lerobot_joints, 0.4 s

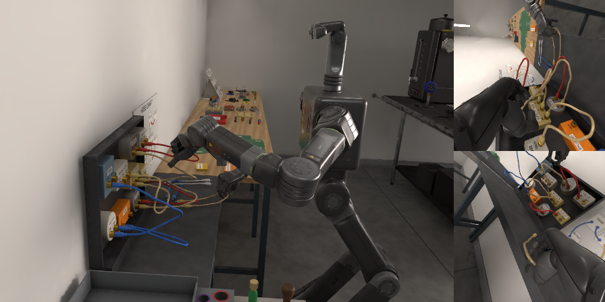R joints -15 15 -13 123 -147 47 145, 363 -95 832, 39 17 -91, 64 66 39, 0, tips 15 40 106, 19 49 108, 7 45 63, -10 43 56, -22 42 51. L joints 60 62 -51 105 100 -52 -84, 519 218 1084, 71 -13 -69, 17 98 0, 13, tips 18 -27 106, 17 -67 107, 6 -43 75, -10 -41 66, -22 -39 59. Torso joints 348. Base. Camera 317 1442 1513, 2 -96 -29, -100 -4 4
{"right_j1.pos": -14.8, "right_j2.pos": 14.5, "right_j3.pos": -12.7, "right_j4.pos": 122.6, "right_j5.pos": -147.0, "right_j6.pos": 46.6, "right_j7.pos": 145.2, "right_grip.pos": 0, "right_thumb_x.pos": 15.4, "right_thumb_y.pos": 40.5, "right_thumb_z.pos": 105.5, "right_index_x.pos": 19.4, "right_index_y.pos": 48.9, "right_index_z.pos": 107.8, "right_middle_x.pos": 6.6, "right_middle_y.pos": 44.7, "right_middle_z.pos": 62.7, "right_ring_x.pos": -10.0, "right_ring_y.pos": 43.2, "right_ring_z.pos": 55.8, "right_little_x.pos": -21.9, "right_little_y.pos": 41.7, "right_little_z.pos": 50.7, "left_j1.pos": 60.4, "left_j2.pos": 62.1, "left_j3.pos": -51.0, "left_j4.pos": 105.4, "left_j5.pos": 100.0, "left_j6.pos": -51.6, "left_j7.pos": -83.7, "left_grip.pos": 13, "left_thumb_x.pos": 17.5, "left_thumb_y.pos": -27.1, "left_thumb_z.pos": 106.5, "left_index_x.pos": 17.4, "left_index_y.pos": -67.0, "left_index_z.pos": 107.5, "left_middle_x.pos": 6.1, "left_middle_y.pos": -43.1, "left_middle_z.pos": 74.6, "left_ring_x.pos": -9.9, "left_ring_y.pos": -40.6, "left_ring_z.pos": 66.4, "left_little_x.pos": -21.6, "left_little_y.pos": -39.3, "left_little_z.pos": 59.5, "t1.pos": 348.0, "forward.pos": 0.0, "left.pos": 0.0, "turn_left.pos": 0.0}

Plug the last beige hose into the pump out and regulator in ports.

{"right_j1.pos": -16.4, "right_j2.pos": 7.4, "right_j3.pos": -16.0, "right_j4.pos": 120.8, "right_j5.pos": -154.5, "right_j6.pos": 46.1, "right_j7.pos": 144.8, "right_grip.pos": 0, "right_thumb_x.pos": 18.5, "right_thumb_y.pos": 46.9, "right_thumb_z.pos": 102.5, "right_index_x.pos": 21.6, "right_index_y.pos": 41.9, "right_index_z.pos": 102.7, "right_middle_x.pos": 6.6, "right_middle_y.pos": 44.5, "right_middle_z.pos": 63.4, "right_ring_x.pos": -10.2, "right_ring_y.pos": 43.4, "right_ring_z.pos": 55.6, "right_little_x.pos": -21.5, "right_little_y.pos": 41.7, "right_little_z.pos": 50.7, "left_j1.pos": 60.5, "left_j2.pos": 62.1, "left_j3.pos": -51.0, "left_j4.pos": 105.4, "left_j5.pos": 100.0, "left_j6.pos": -51.6, "left_j7.pos": -83.6, "left_grip.pos": 13, "left_thumb_x.pos": 17.4, "left_thumb_y.pos": -26.4, "left_thumb_z.pos": 106.4, "left_index_x.pos": 17.3, "left_index_y.pos": -67.2, "left_index_z.pos": 107.4, "left_middle_x.pos": 6.1, "left_middle_y.pos": -43.3, "left_middle_z.pos": 74.0, "left_ring_x.pos": -9.9, "left_ring_y.pos": -40.6, "left_ring_z.pos": 66.5, "left_little_x.pos": -21.4, "left_little_y.pos": -39.3, "left_little_z.pos": 59.5, "t1.pos": 347.9, "forward.pos": 0.2, "left.pos": -0.1, "turn_left.pos": 0.0}
